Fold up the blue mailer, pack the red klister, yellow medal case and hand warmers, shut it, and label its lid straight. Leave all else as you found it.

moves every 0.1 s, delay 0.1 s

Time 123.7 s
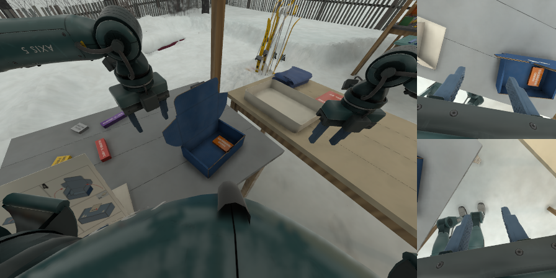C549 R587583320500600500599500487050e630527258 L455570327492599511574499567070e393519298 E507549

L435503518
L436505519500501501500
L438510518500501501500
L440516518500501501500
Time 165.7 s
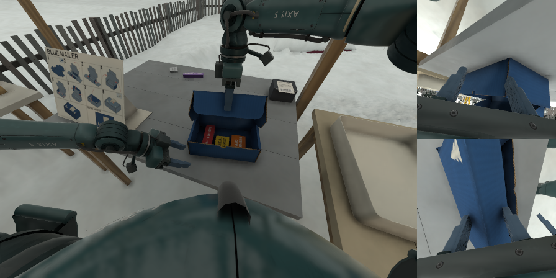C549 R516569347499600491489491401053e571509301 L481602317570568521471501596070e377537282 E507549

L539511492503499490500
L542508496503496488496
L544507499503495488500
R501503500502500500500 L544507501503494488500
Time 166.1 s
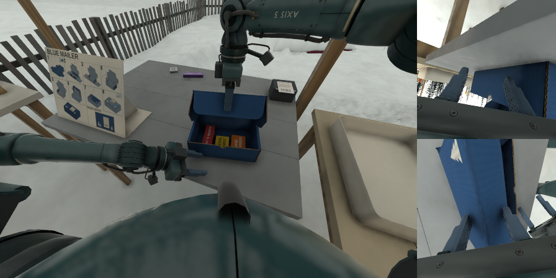C549 R516569347499600491489491401053e571509301 L497607314579556525470500596060e382551288 E507549

R500509493509502499500 L539505504503494490500
R500515486516503498500 L531503506502495493500
R500519482518502497500 L517500505501497496500
R499523481517501497496 L505500504501498499500
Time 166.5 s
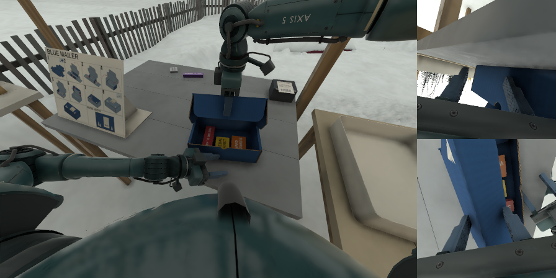C549 R516571345501600508486508401055e575505298 L511609315583546531464501593059e392573290 E507549

R497527479516501497497 L502500504
R497533477514500497500
R499523488517500498500 L501500502
R499521490516500498500
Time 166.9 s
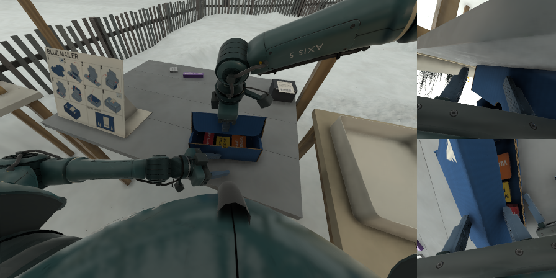C549 R515580338506593535487536407055e576499294 L512609316583545533463500593060e393576289 E507549

R499521492517500498500
R499519493516500498500e478496502
R500511496509500499500e485498501
hold
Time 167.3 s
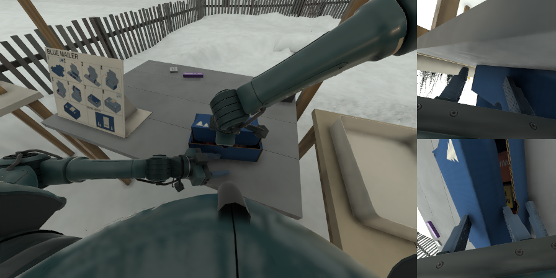C549 R515588334508582557489557419055e569496294 L512609316583545533463500593060e393576289 E507549

hold
hold
R500501500498501501511 L497499500
R500502497492501501500 L479495500e481492484
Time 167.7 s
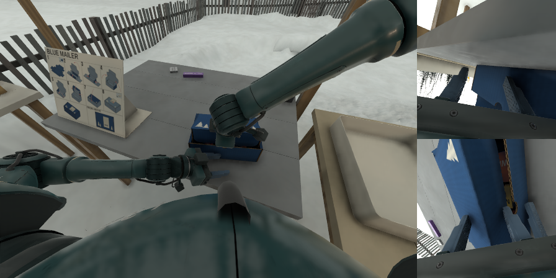C549 R515588334508582557489557419055e567496294 L512609316583545533463500593060e393575289 E507549

R499503495486500502516 L460489499e466480470
R499503493483500503500 L451485499499500502500e461467468
R499503492482500503505 L453482501498500504500
R499504491482500503500 L456479505497500507500
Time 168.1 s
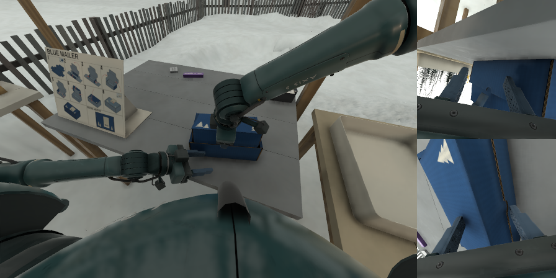C549 R515589332506592539487540409080e572497294 L496604315582547532463500593060e382567279 E507549

R499505492482500503500 L457476508497500511500
R499510493487500502500 L457474509496500512500
R499515494492500501500 L457473509495500512500
R499518495 L458472509495500512500
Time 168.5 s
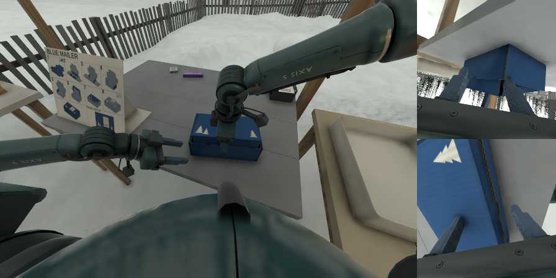C549 R514591329503598520486520403080e576503296 L477593318574560530463500593060e372547270 E507549

R499519497498500500500 L461474508496501512500
R499513498 L476483504497501507500
L491494501
R500503500
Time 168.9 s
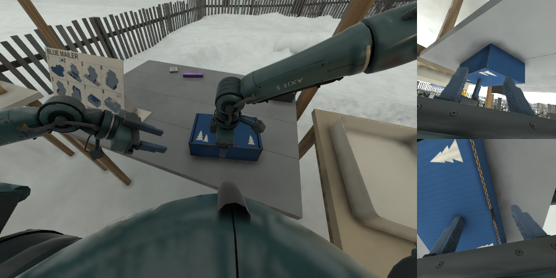C549 R514597328503598518485518403080e575507299 L464583320566570526464500593060e369540261 E507549

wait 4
L500501501
hold
hold
hold
R500485500e502491495 L506501515494491505475
